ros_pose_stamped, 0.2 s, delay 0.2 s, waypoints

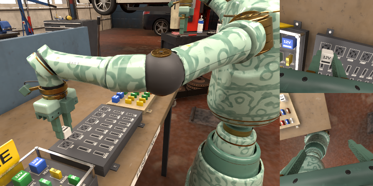R 330 -241 299, 0 0 -100, 0 -100 0, 110. L 546 505 89, -1 0 -100, 0 -100 0, 27. Base. Camera 172 838 427, 33 -84 -43, -93 -36 -1
right_pose: {position: {x: 0.3303, y: -0.2410, z: 0.2995}, orientation: {x: -1.000, y: 0.000, z: 0.001, w: 0.000}}
right_gripper: {position: 0.1100}
left_pose: {position: {x: 0.5458, y: 0.5054, z: 0.0893}, orientation: {x: 1.000, y: 0.002, z: -0.005, w: 0.000}}
left_gripper: {position: 0.0267}
base: {forward: 0.0000, left: 0.0000, turn_left: 0.000}

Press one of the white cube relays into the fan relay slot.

right_pose: {position: {x: 0.3307, y: -0.2409, z: 0.2996}, orientation: {x: -1.000, y: 0.000, z: 0.000, w: 0.000}}
left_pose: {position: {x: 0.5459, y: 0.5076, z: 0.0783}, orientation: {x: 1.000, y: 0.000, z: 0.000, w: 0.000}}
left_gripper: {position: 0.0000}
base: {forward: 0.0002, left: -0.0002, turn_left: 0.001}
